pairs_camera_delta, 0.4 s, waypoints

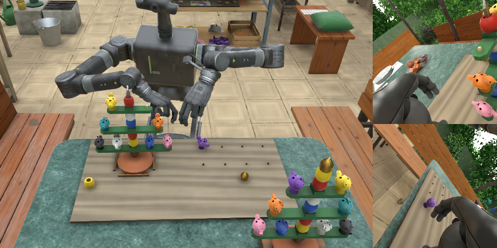R -92 -16 1410, 11 92 37, 99 -9 -9, 54, tips 15 12 124, 24 81 125, 6 81 125, -10 40 66, -21 39 60. L 7 -22 1206, -18 82 54, 46 -41 79, 50, tips 15 -14 124, 24 -79 126, 6 -80 126, -10 -40 66, -22 -39 60. Base. Camera 999, 2 -78 -63

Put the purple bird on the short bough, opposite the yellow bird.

R: position x=+153 y=+45 z=+7 rotation rx=-8.4 ry=-23.7 rz=-11.1 grip=+1 thumb thumb_x=+0 thumb_y=+0 thumb_z=+0 index index_x=+0 index_y=+0 index_z=+0 middle middle_x=+0 middle_y=+0 middle_z=+0 ring ring_x=+0 ring_y=+0 ring_z=+0 little little_x=+0 little_y=+0 little_z=+0 | L: position x=+82 y=+49 z=+64 rotation rx=+1.6 ry=-10.1 rz=-2.6 grip=-1 thumb thumb_x=+0 thumb_y=+0 thumb_z=+0 index index_x=+0 index_y=+0 index_z=+0 middle middle_x=+0 middle_y=-1 middle_z=+0 ring ring_x=+0 ring_y=+0 ring_z=+0 little little_x=+0 little_y=+0 little_z=+0
